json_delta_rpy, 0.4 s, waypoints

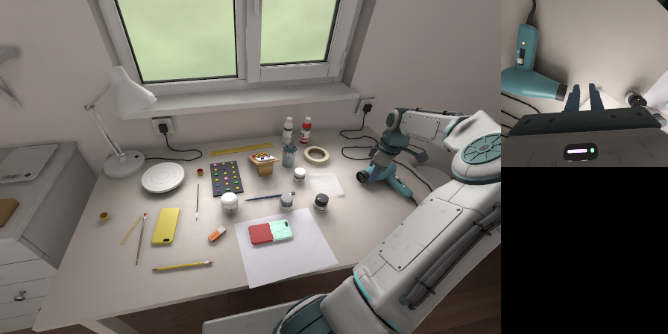R 467 -402 867, 0 1 -100, -57 82 1, 17. Base. Head -11 42. Camera 6 134 1421, 72 -14 -67, -20 -98 0

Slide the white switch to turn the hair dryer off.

{"arm": {"position": {"x": 21.4, "y": -99.4, "z": 5.4}, "rotation": {"roll": 2.9, "pitch": -4.6, "yaw": -14.4}, "grip": 0.06}}
